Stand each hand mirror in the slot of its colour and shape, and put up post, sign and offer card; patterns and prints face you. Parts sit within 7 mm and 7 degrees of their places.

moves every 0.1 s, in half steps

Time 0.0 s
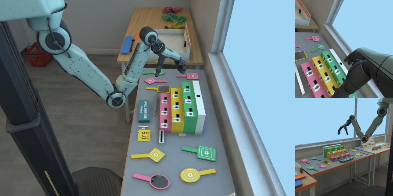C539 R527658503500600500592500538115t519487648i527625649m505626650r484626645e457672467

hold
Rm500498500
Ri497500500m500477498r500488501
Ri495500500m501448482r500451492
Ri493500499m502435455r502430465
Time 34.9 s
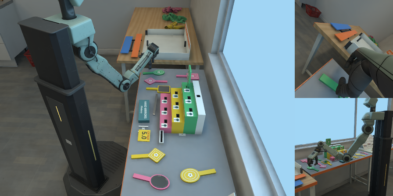C539 R501737647502600505485495599020t522529628i523584630m508552589r487549580e453718561

R501530493
R499514498
R500504500
hold
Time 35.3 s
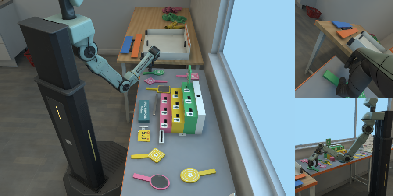C539 R501741646499600504486496599020t522529628i523584630m508552589r487549580e453719560

hold
R507506481498502501500
R513512465498504501500
R508518474500504500500
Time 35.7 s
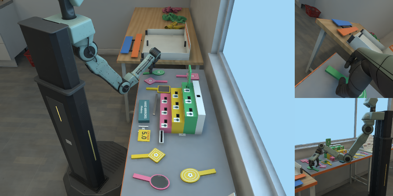C539 R502743641499600504488496599020t522529628i523584630m508552589r487549580e453720558

R503522492
R500526500
R500528500
R500524500
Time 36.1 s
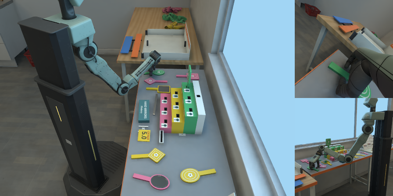C539 R503749641499600504488496599020t522529628i523584630m508552589r487549580e451721556

R500514500
R500506500
hold
Rt500503501i500496500
Rt500505500i500495500
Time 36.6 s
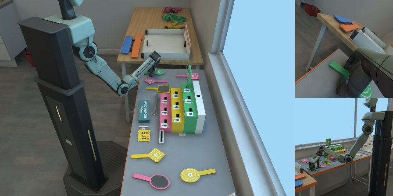C539 R503750641499600504488496599020t522529628i523583630m508552589r487549580e451722555

hold
Rt500503500i501495500
Ri501495500
Rt500501500i501495500
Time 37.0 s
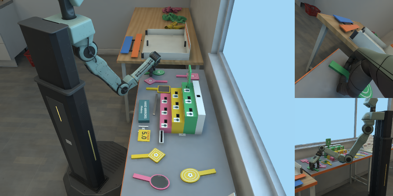C539 R503750641499600504488496599012t522534628i524577630m508552589r487549580e451722555

Rt500502500i500495500
Rt500503500i500495500
Rt500504500i500495500
Rt500501500i500499499
Rt501505498i501495497m500500497r500500497
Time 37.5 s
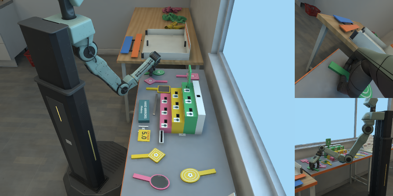C539 R503749641499600504488496599008t522535629i524573631m508552589r487549580e451722555

R500504500t501509496i502491495m500500496r500500496
R500500500t501510496
R498494501t501510496i502489495m500500496r500500497
R501484502m500500496r500500497
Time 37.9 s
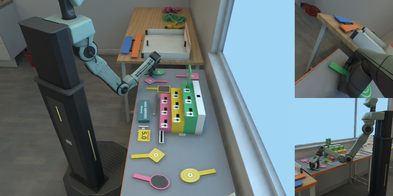C539 R502749641499600504488496599007t522537628i524573630m508553585r487549575e451722555

R500476500m500500496r500500497
R500470500m500500496r500501497
R500464500m500500496r500501497
R500470500
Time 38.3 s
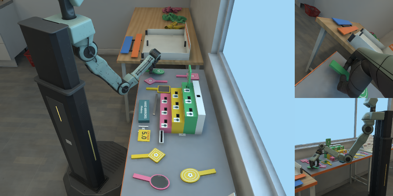C539 R503743641499600504488496599007t522537628i524573630m508553579r487549571e452720557

R500486500m500501497r500501497
R500496500
hold
Rm500501499r500501498
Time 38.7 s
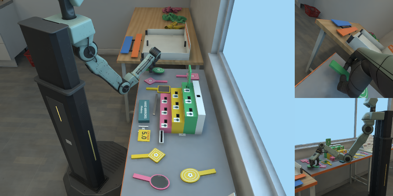C539 R503741641499600504488496599007t522537628i524573630m508554577r487550569e453720557

R500492500
R502478499499500498500
R508460483501500493500
R518446458504500485500
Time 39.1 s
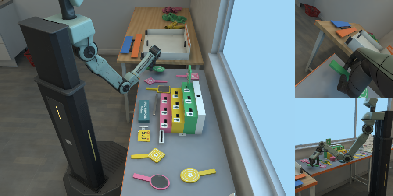C539 R503736640502600504488496599008t522537628i524573630m508554576r487551567e454720557

R527444435506500475500
R531452420508500470500
R534464412506500466500
R534470407505500467500
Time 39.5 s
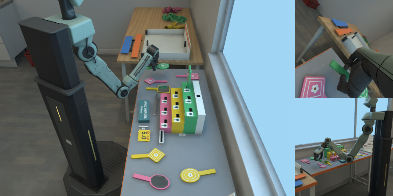C539 R511726623523597510487493599008t523537628i524573630m508554576r487551567e451724549

R531472404505500467500
R531470404504502465500
R531470404502502466500
R530470407503502468500
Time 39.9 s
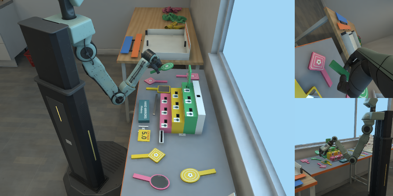C539 R519718602547587513486493599008t523537628i524573630m508554576r487551567e446728538

R530470407503502468500
R529472405501504469500
R529472405501504469500
R531472404503504468500
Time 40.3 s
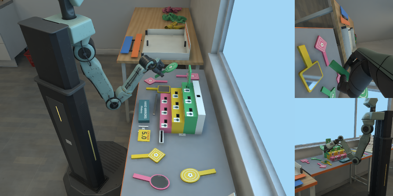C539 R526711581567573514486493599008t523537628i524573630m508554576r487551567e440731529

R528474403503506468500
R528476403501506469500
R528478403501506469500
R526478404504508470500
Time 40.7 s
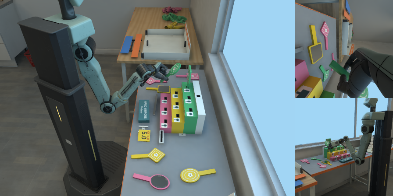C539 R533705560582555513488494599008t523537628i524573630m508554576r487551567e433733522

R526476404503510468500
R526476404502510466500
R528474408502510466500
R530472411502512466500
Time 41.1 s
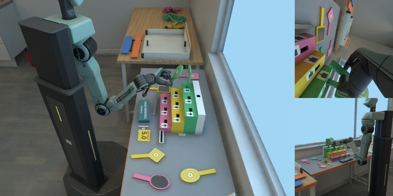C539 R539698539594533509493494600008t523537628i524573630m508554576r487551567e427734518

R535468418499512465500
R539464427498510463500
R546462437498508463500
R553464447497508464500
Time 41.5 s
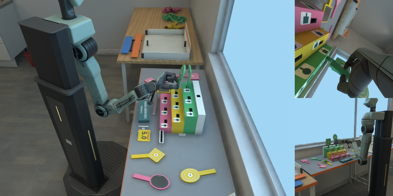C539 R548689522600506502498495600008t523537628i524573630m508554576r487551567e429734516

R557478461494506468500
R554500475494506472500
R542516485497504479500
R522524494
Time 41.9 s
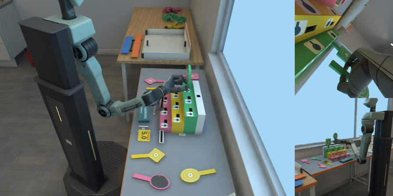C539 R560687515599485499501499600008t523537628i524573630m508554576r487551567e433733514

R506520499499502498500
R501510502
hold
hold
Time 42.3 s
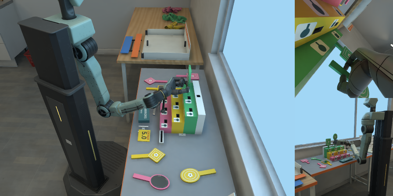C539 R561690515599484498502499600008t523537628i524573630m508554576r487551567e432733514

hold
R512516501501500506500
R521530503501498511500
R517526503500498509500
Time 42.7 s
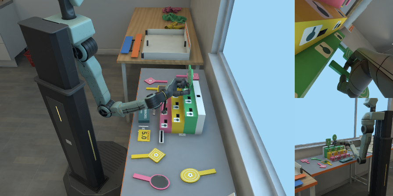C539 R564694515599489499501499600008t523537628i524573630m508554576r487551567e434733514

R506514499
R499508498
R497510499
R498516501
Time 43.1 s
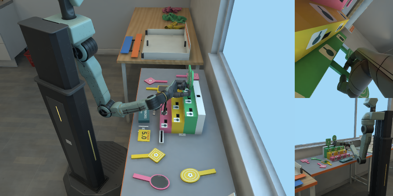C539 R564697515599490499501499600008t523537628i524573630m508554576r487551567e434733514

R500518500
R500512500
hold
hold
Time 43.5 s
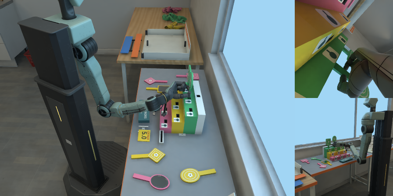C539 R564699515599490499501499600008t522537628i524573630m508554576r487551567e433733514

hold
R501508502501500506500
R503514501502500514500
R503516501502500519500
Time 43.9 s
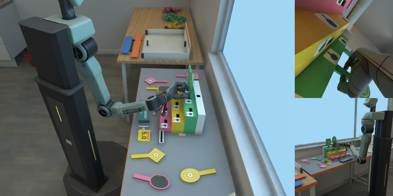C539 R564701515600497499501498600008t522537628i524573630m508554576r487551567e433733514

R500516500502500519500
R500514500501500522500
R500510500501500522500
R500510500500500520500
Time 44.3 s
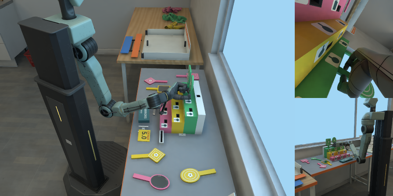C539 R564705515599512499501497600008t522537628i524573630m508554576r487551567e436732513

R500510500500500520500t500508497i501492496
R500508500500500520500t500503499i500497499
R500506500501500517500t500499500i500501500
R500502500501500511500
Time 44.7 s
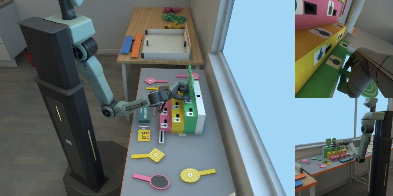C539 R564707515597525499502497600009t522536629i524574631m508554576r487551567e440731512

R498500501i500499500
R490496502i500499500
R483494501t500498500i500501500
R476492500t500494501i500507499m500500501r500499501
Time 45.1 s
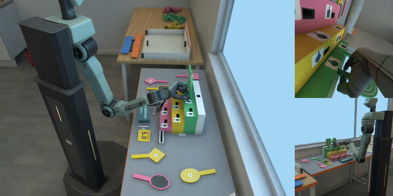C539 R562706515597526499502497600011t522535628i524574631m508554576r487551567e439731512

R476494500t500492500i499510499m500499506r500498506
R485496500t500495500i499507500m500498509r500498509
Rt500499499m500498509r500498509
Rt500501500m500500507r500499506
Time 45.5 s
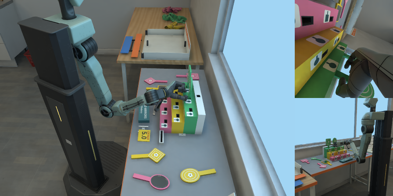C539 R559706515597526499502497600020t522529628i523583631m508552585r487548576e437732512

Rm500500505r500500504
hold
hold
hold
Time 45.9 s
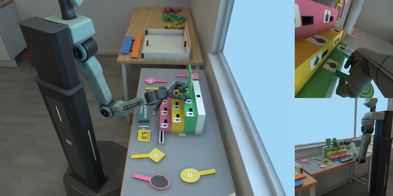C539 R559706515597526499502497600019t522529629i523583631m508552589r487549579e437732512

hold
hold
hold
R486496502501500502500t500499500i500501500
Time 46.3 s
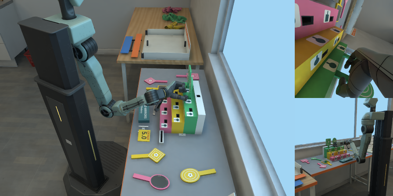C539 R559706515597526499502497600019t522529629i523583631m508552589r487549579e437732512

R469494505503502505500
R463494515508508512500
R464496528514514520500
R471498533518518525500
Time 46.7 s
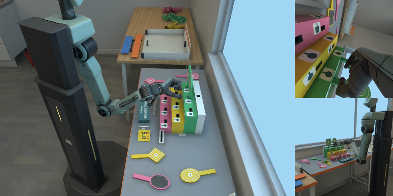C539 R551705519593537494510490599021t522528629i523584631m508552589r487549579e432733515

R482500533518520525500
R488500532520520524500
R489500534521520521500
R491498533521522521500
